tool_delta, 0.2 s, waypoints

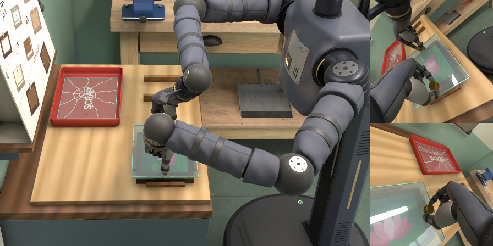R -26 1024 1381, 0 100 0, -71 0 70, 12, tips 15 28 124, 15 65 125, 7 45 63, -9 42 57, -22 41 51. L -17 1025 1205, 0 100 0, 3 0 -100, 10, tips 16 -29 124, 16 -65 125, 7 -44 64, -9 -41 57, -21 -41 51. Base. Camera 1092, 2 59 81, 100 -3 0

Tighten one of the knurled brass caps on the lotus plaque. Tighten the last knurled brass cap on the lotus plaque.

R499501500500500445502t500499500i500502500m500500500r500500500l501499501 L501500500500500445501t500500500i500498500m500500500r500500500l500500500 B500500500
